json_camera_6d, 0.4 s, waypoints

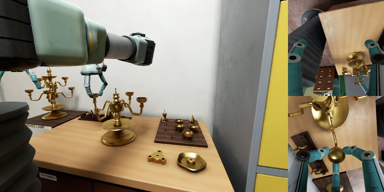R -234 -9 642, 5 99 16, -90 12 -42, 37, tips 0 -26 145, 24 13 145, -23 13 145. L -482 -42 551, 30 95 4, -7 -2 100, 142, tips 0 82 147, 71 -41 147, -71 -41 147. Base. Camera 1198, -2 -98 -18
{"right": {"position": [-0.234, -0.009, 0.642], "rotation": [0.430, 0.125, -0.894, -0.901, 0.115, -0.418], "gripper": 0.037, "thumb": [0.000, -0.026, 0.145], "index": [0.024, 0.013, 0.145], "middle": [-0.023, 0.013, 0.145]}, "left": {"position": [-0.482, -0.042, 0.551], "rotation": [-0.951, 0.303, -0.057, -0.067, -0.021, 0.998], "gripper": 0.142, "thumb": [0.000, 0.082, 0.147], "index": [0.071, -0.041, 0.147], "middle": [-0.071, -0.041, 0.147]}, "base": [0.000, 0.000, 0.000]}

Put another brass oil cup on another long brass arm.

{"right": {"position": [-0.234, -0.005, 0.643], "rotation": [0.431, 0.128, -0.893, -0.901, 0.112, -0.418], "gripper": 0.022, "thumb": [0.000, -0.011, 0.139], "index": [0.006, 0.001, 0.136], "middle": [-0.005, 0.003, 0.137]}, "left": {"position": [-0.482, -0.042, 0.551], "rotation": [-0.951, 0.305, -0.056, -0.065, -0.022, 0.998], "gripper": 0.142, "thumb": [0.000, 0.082, 0.147], "index": [0.071, -0.041, 0.147], "middle": [-0.071, -0.041, 0.147]}, "base": [0.000, 0.000, 0.000]}
